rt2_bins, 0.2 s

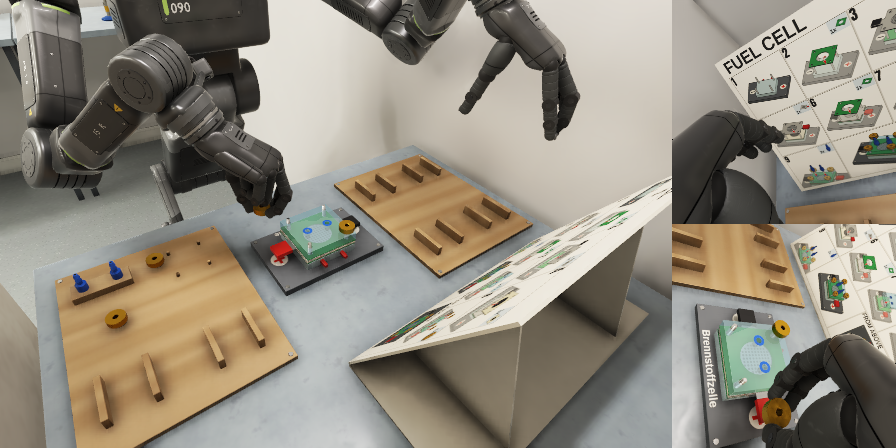R 451 -80 98, 0 0 -100, 62 79 0, 17, tips 15 31 124, 24 63 125, 6 62 125, -10 43 56, -22 42 51. L 618 225 235, 0 0 -100, -94 -33 0, 96, tips 15 12 123, 21 -106 124, 4 -106 125, -13 -107 122, -28 -105 102. Base. Camera 889 -249 446, -63 45 -64, 56 83 3

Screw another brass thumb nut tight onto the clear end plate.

0 127 141 128 127 128 157 249 128 128 128 128 128 128 128 128 128 128 128 128 128 128 128 128 128 128 128 128 128 0 128 128 128 128 128 128 128 128 128 128 128 128 128 128 128 128 128 128
